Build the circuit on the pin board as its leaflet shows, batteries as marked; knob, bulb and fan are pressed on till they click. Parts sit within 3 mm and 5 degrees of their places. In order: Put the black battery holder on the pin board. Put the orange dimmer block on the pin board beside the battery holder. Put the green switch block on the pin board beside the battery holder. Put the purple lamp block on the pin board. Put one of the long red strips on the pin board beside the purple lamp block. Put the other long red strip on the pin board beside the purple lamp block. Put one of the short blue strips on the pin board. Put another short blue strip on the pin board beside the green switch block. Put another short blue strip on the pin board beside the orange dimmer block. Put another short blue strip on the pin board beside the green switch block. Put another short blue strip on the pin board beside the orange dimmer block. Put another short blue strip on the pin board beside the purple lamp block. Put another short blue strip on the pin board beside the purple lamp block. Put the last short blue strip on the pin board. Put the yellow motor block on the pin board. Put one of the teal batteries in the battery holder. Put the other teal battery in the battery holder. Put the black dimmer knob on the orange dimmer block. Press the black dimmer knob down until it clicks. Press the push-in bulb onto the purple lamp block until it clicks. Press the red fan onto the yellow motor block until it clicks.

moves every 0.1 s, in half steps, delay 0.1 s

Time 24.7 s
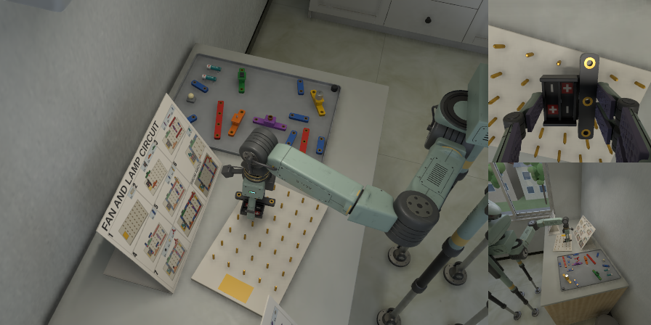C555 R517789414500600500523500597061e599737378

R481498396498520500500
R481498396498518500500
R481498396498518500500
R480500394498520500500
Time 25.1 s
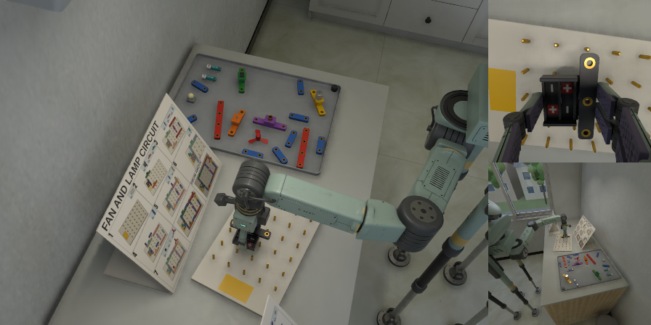C555 R513789391501600500536499593061e601739376

R482506400498518500500
R485524421499512502500
R490538449
R494528477
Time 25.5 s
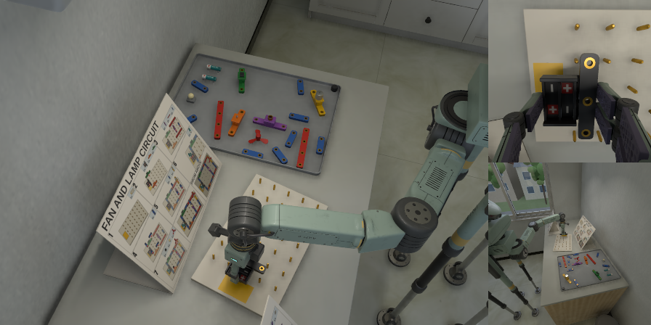C555 R510792372500600500546500589061e599741377

hold
R499500502500500500500
hold
R500500500
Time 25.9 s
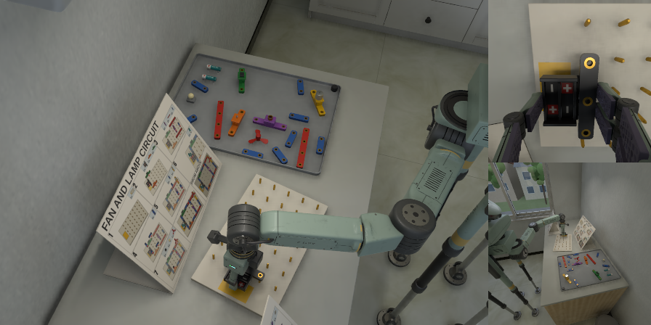C555 R509794370500600500546500589061e599743377

R500500500
R500506500
R500512500
R502514500
R502512500
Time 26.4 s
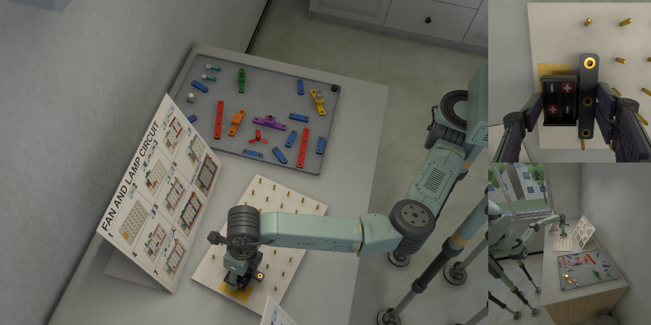C555 R509796370500600500546500589061e599744377

R500514500
R500516500
R500518500
R500520500
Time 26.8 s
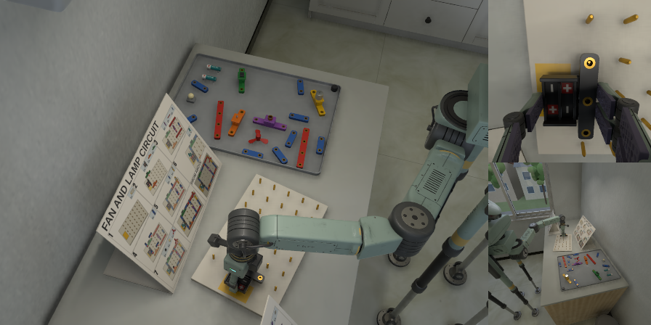C555 R509799370500600500546500589061e599745376

R500520500
R500518500
hold
hold
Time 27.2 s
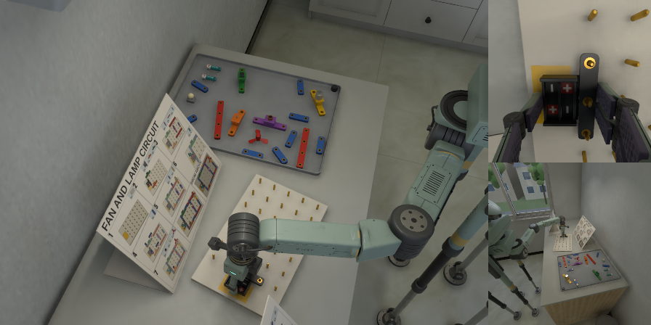C555 R509803370500600500546500589061e599747376

R500500500500498500510
R500498500500498500508
R500492500
R498482500
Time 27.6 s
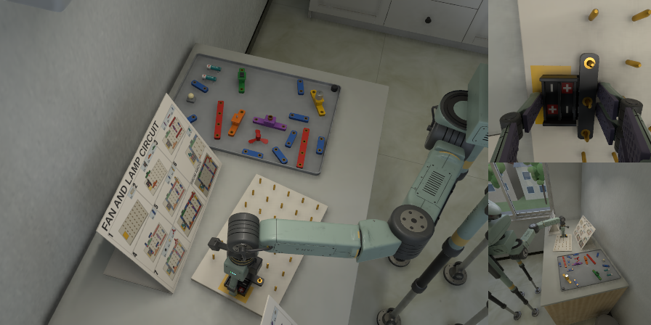C555 R509803370500600500546500589070e600747376

R499458504
R499438513500502500500
R498440544500510500500
R499454579500520498472
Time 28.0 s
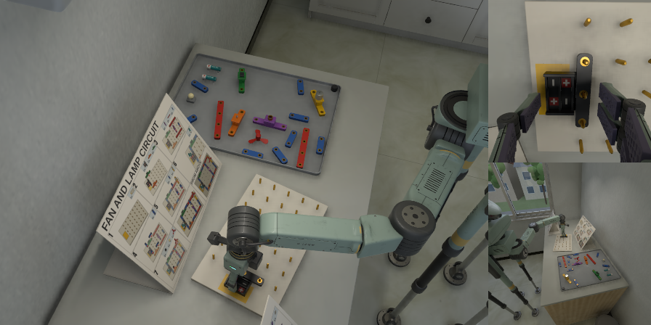C555 R509795371500600500546500589070e599743377

R497476597500528498500
R497490606500534500500
R498498608502536500500
R498498608502536500500
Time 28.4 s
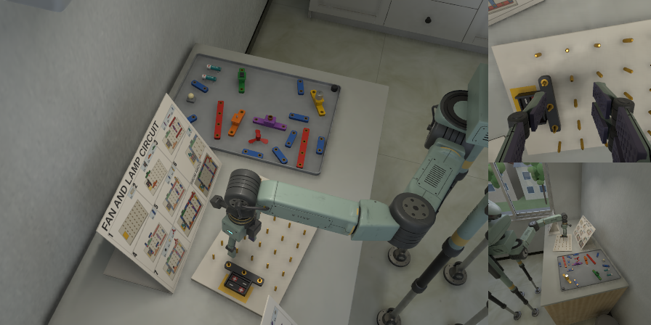C555 R509788391500600499563500578051e597739379

R498498610500536500500
R497498606500536500500
R495498606502536500500
R497500604502534500500
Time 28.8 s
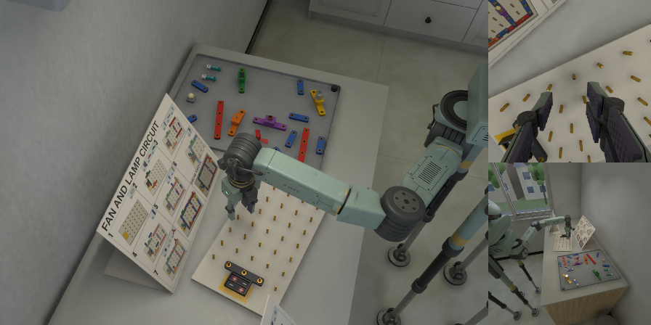C555 R508788414500600499581500558042e592739383

R498500608500534500500e459508535
R496498610500536500500
R496498610502538500500
R497500606502536500500
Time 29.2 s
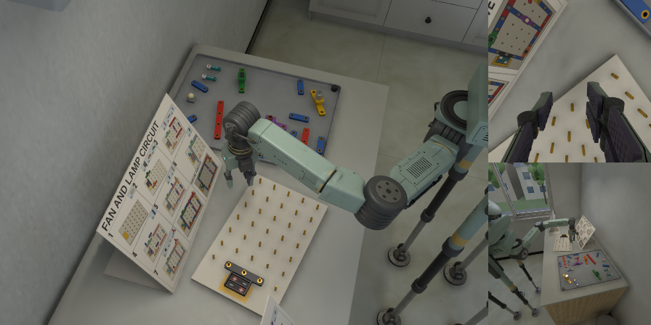C555 R507788438500600499594500534042e583739391

R498500608500536500500
R497500606500536500500
R496498608502536500500
R497498606502534500500
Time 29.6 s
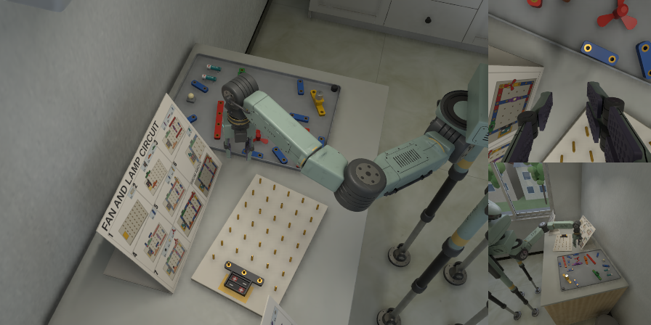C555 R507787461500600499600500507042e573739402

R498498608500536502500
R498500608500536502500
R497502606500536502500
R496508600500532500500
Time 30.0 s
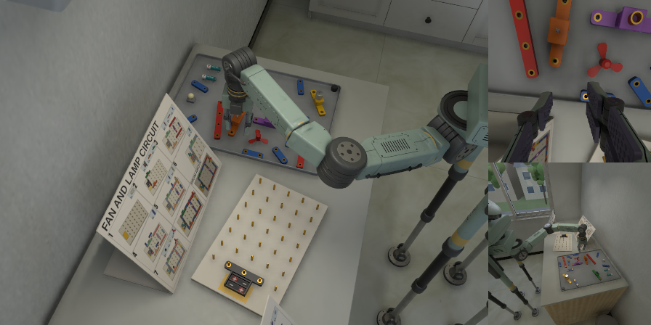C555 R506787485500600500598500481042e565739418

R497524581502522500500
R498538552
R499528521
hold
